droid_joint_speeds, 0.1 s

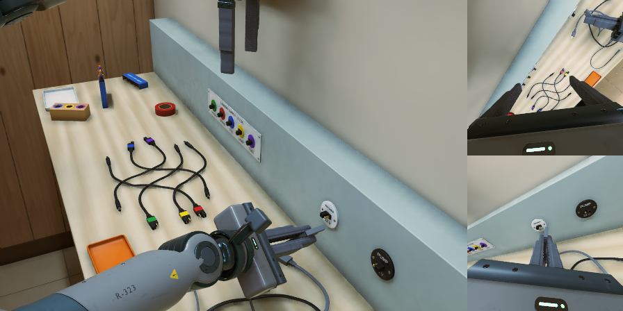R joints 67 22 -93 89 28 -12 -102, 701 146 95, 43 83 -35, 61 -56 -56, 8. L joints 117 63 -101 115 107 -97 52, 507 366 319, 0 0 -100, 0 -100 0, 128. Torso joints 767. Camera 799 -487 617, -29 81 -50, 94 34 0

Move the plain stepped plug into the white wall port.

[0.05, -0.05, -0.20, -0.22, 0.40, 0.60, 0.32, 1.00, 0.00, 0.00, 0.00, 0.00, 0.00, 0.00, 0.00, 0.00, 0.000]
